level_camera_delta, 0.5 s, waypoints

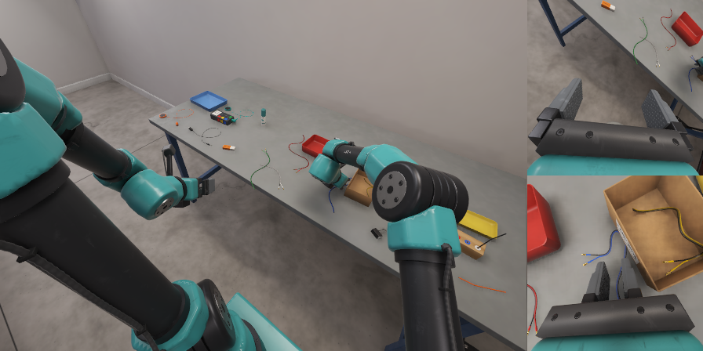R 312 666 625, 57 71 41, 59 -1 -81, 22. L -202 492 442, 19 64 74, 98 -13 -14, 94. Camera 1503, 0 72 70, 100 0 0

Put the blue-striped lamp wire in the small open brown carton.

R500519500500500500500
